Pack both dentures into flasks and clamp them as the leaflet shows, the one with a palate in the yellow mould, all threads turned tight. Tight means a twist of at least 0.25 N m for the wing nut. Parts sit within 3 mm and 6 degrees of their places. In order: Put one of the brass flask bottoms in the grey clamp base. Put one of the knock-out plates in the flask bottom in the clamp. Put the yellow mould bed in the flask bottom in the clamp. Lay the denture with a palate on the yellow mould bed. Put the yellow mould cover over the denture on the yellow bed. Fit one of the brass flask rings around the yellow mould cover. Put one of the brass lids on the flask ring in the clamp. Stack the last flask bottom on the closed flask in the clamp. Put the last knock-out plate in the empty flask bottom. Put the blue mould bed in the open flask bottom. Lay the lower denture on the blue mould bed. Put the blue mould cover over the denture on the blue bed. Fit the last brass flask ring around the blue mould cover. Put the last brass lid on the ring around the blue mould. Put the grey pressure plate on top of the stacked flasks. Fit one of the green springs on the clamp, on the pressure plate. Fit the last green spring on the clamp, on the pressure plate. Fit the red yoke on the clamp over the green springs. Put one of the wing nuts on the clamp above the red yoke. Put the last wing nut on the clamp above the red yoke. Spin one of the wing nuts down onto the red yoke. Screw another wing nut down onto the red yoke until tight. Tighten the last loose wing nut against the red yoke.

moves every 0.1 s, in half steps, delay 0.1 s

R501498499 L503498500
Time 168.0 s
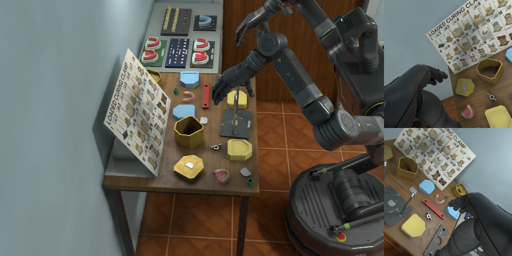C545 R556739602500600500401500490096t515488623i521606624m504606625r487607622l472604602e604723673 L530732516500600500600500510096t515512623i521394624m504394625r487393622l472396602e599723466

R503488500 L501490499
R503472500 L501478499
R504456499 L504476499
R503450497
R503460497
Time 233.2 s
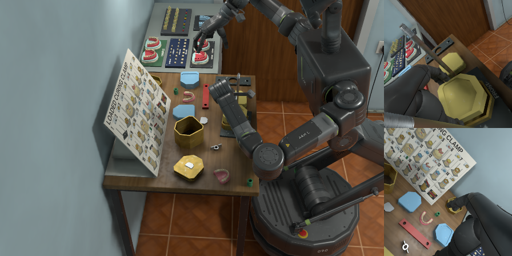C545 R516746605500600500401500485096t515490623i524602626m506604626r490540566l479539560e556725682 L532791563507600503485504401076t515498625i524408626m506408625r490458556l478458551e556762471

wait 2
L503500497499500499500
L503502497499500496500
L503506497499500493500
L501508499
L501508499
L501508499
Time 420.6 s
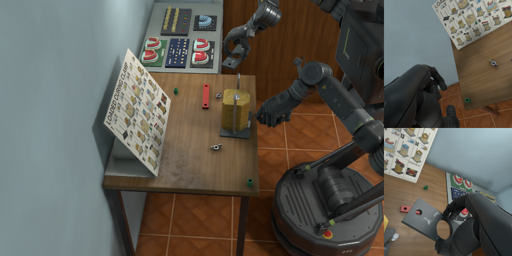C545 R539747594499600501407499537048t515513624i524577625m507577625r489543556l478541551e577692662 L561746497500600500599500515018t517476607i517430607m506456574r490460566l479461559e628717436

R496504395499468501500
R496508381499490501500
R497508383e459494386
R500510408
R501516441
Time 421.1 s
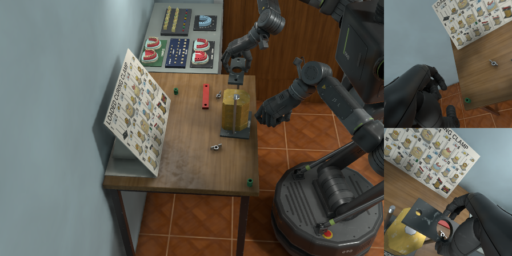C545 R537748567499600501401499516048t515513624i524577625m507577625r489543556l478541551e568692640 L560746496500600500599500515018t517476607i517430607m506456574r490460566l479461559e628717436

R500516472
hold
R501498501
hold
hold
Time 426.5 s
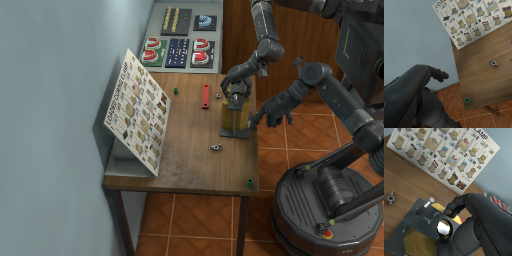C545 R538769562499600499401499517061t514508624i524584626m507584625r490542558l478541553e564702635 L561746496500600501599500515096t515512623i523396625m507394626r490460566l479461559e628717436

Rt501500500r500500504
R501482504r500500504l500500503 L501500501499498501500t500495501i500506501m500505500
R503452509500498500500l500500502 L500506500t500490502i500511501m500511500
R507430533500492500500r500500502 L497514500499496499500t500487501i501510500m500511500
R513428571500484500500r500500502e533458585 L496518499500494500500t500488500i501506499m500511500
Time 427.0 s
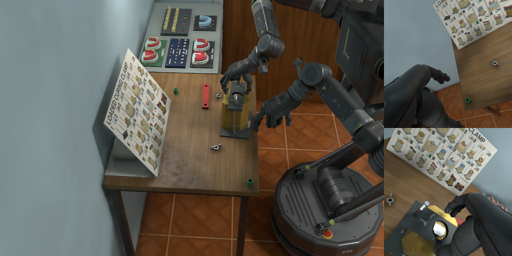C545 R538762564499600499401499515062t515508624i524585626m507585625r490541564l478539558e566699639 L560747496500600500599500517082t516502625i523407627m507404626r490460566l479461559e628718436

R517438603500478500500l501500501 L494524497500492500500t499491500i500507499m500512500
R520450618501474499500r500499501l501500501 L494526497500492500500t499490500i500510500m500512500
R520460620501474499500r500499501 L492530494500490500500t500488500i500510500m500512500
R520464620501474499500 L490534493500490500500i500511500m500512500
R518468605501476499500 L489536491499488501500t500491500i500511500m500512500
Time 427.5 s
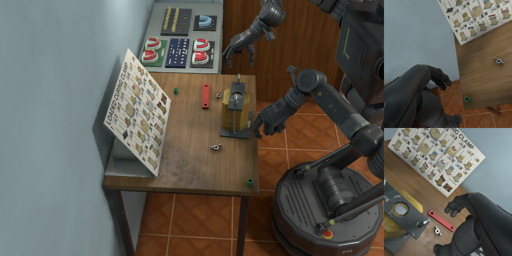C545 R542750591499600500400499494062t515508624i524585626m507585625r490540566l479539559e582697671 L558755495500600500597500524050t515486625i524420626m507422626r490460566l479461559e627721436

R515474581501482499500e574512584 L489536491499488501500t500491500i500507500m500506500
R509484550500488500500 L490536490500490500500t500497500i500506500m500504500
R504492521 L490536490500490500500t500496500
L490538490500490500500t500498499i500503499m500503499
L489536491500488500500t500492499i500505499m500504499r500500498l500499499
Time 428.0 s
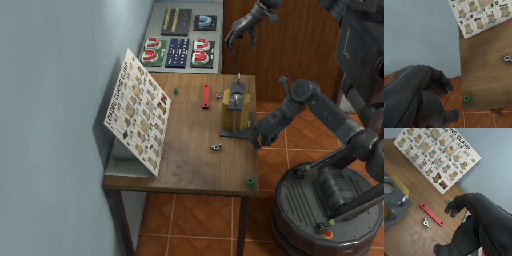C545 R544746603499600500401499484062t515508624i524585626m507585625r490540566l479539559e593699683 L555764492500600500594500533033t515478625i524430626m506430625r490460566l479461559e626725437

L489536491500488500500t500499500i500500499m500499500r499500500l500500501
L489536491500488500500i500499500m500498500r500500501l500500501
L490536490499490501500
R503498500 L490534490499490501500
L490536493500490500500
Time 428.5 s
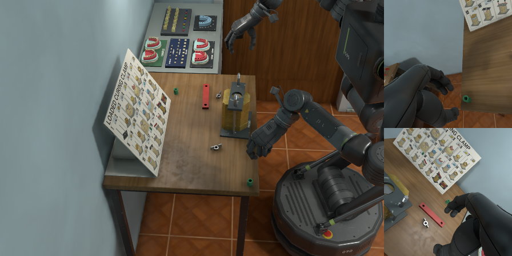C545 R544746603499600500401499484062t515508624i524585626m507585625r490540566l479539559e593699683 L552774490500600499591500542032t515477625i524430625m506429625r490460566l478461560e625729439

L490536493500488500500
L489536491500488500500
L490536490500490500500
L489536491500490500500
L489536491499488501500
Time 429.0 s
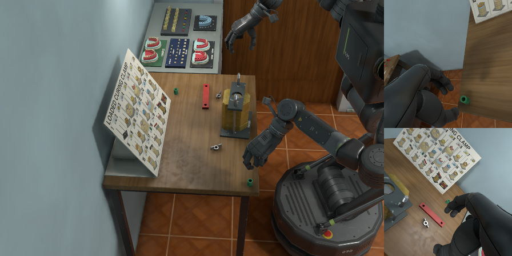C545 R544746603499600500401499484062t515508624i524585626m507585625r490540566l479539559e593699683 L549784488500600500586500551032t515477625i524430625m506429625r490460566l478461560e623734441

L492534491499488501500
L492534491500490500500
L493530493500492500500
L494528494500494500500
L497524497500496500500
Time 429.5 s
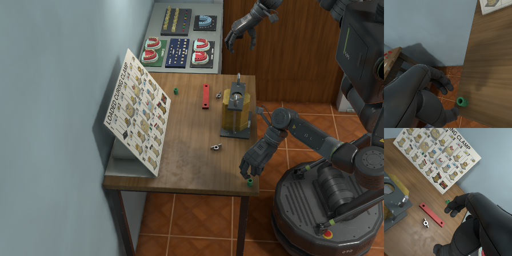C545 R544746603499600500401499484062t515508624i524585626m507585625r490540566l479539559e593699683 L547792486500600499582500558032t515477625i524430625m506429625r490460566l478461560e622738443

L497520497500496500500e496500501
L499514499e496500501
L499508499
L500506500
hold
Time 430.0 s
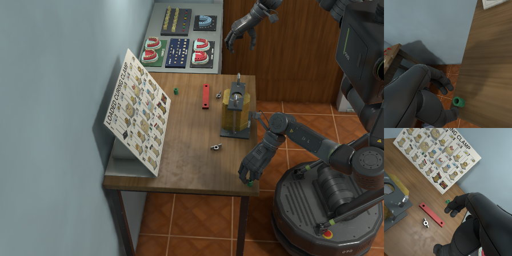C545 R544746603499600500401499484062t515508624i524585626m507585625r490540566l479539559e593699683 L546796485500600499581500559032t515477625i524430625m506429625r490460566l478461560e621739443

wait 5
R501500499
hold
hold
hold
L501512499501498501500
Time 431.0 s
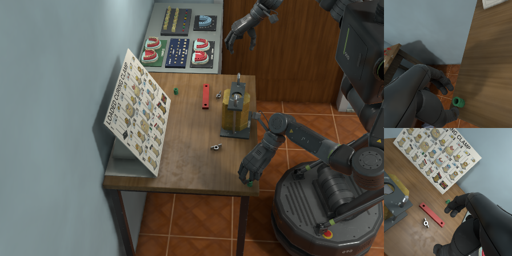C545 R544746603499600500401499484062t515508624i524585626m507585625r490540566l479539559e593699683 L546796485500600499581500559032t515477625i524430625m506429625r490460566l478461560e621739443

L501526499
L503534500
L501530501
L503518500
L503506500
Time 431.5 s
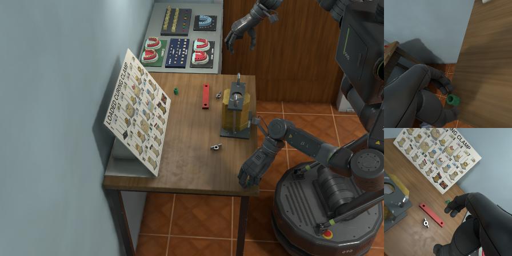C545 R544746603499600500401499484062t515508624i524585626m507585625r490540566l479539559e593699683 L546803485500600500580500560032t515477625i524430625m506429625r490460566l478461560e621742444

hold
Lt500496500i500501501m500502501
Lt500491500i500507501m500508501
Lt500488500i500512500m500512500
Lt500497499i500503499m500502499
Lt501492498i499504498m500504498r500500498l500500499
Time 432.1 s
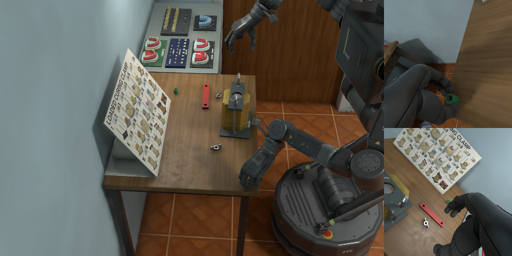C545 R544746603499600500401499484062t515508624i524585626m507585625r490540566l479539559e593699683 L546803485500600500580500560015t515468625i524438626m507438626r490460566l478461560e621742444

Lt501488496i499506498m499505498r500500497l501500497
Lt501492498i499505499m500505499
Lt500495499r500500497l501499497
Lt500493498m500503499r500500497l501500497
Lt501491498i500505499r500500497l500500498
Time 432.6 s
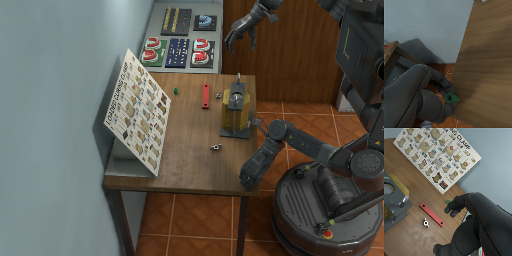C545 R544746603499600500401499484062t515508624i524585626m507585625r490540566l479539559e593699683 L546803485500600500580500560012t515466624i523438625m507439625r490460563l479461556e621742444

Lr500500497l500500498
Lm500504499r500500497l500500498
L500496500t501490497i499506498m500505498l500499498
L500492500r500499498l500499498
L500484503t501489497
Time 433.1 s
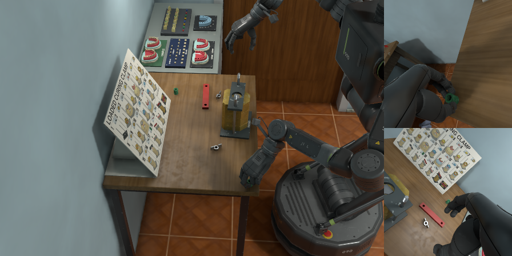C545 R544746603499600500401499484062t515508624i524585626m507585625r490540566l479539559e593699683 L546803485500600500580500560011t515465624i524439625m506439625r491460558l479460553e621742444

L500472506500502500500m500505498r499499499l500499499
L500456517499512501500r499499499l500499499
L495440535499524501500t501488496i499506498
L492428558500536500500m499506498r500499499l500499499e480470503
L489420575500546500500r500499499e472466508
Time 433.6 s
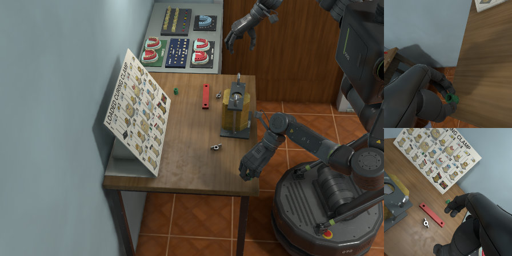C545 R544746603499600500401499484062t515508624i524585626m507585625r490540566l479539559e593699683 L545793490499600499586501551011t515465624i524439625m507439625r490459557l478459551e619738444

L488416588500554500500e467464512
L486412592500556500500t502488496i498507498r500499499
L488412590500556500500t502487496
L488414588500556500500m500506497
L486414589501556499500i499508498
